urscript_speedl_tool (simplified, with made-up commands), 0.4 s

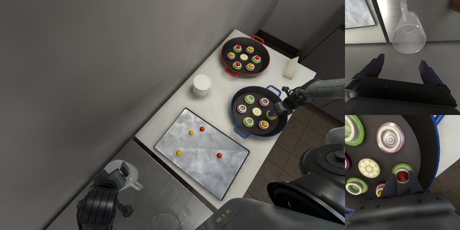R 600 850 344, 0 100 0, 98 0 18, 34. L -219 602 5, -24 91 34, -82 0 -58, 94. Base. Head -35 69. Camera 1894, 0 93 37, 100 0 0

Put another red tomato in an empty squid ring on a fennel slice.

right: speedl(in_tool([-0.021, -0.044, -0.057, 0.00, 0.00, 0.00]), a=5)
right: rq_move(163)
left: speedl(in_tool([0.000, 0.000, 0.000, 0.00, 0.00, 0.00]), a=5)
left: rq_move(0)
set_base([0.000, 0.000, 0.000])
set_head([0.00, 0.00])
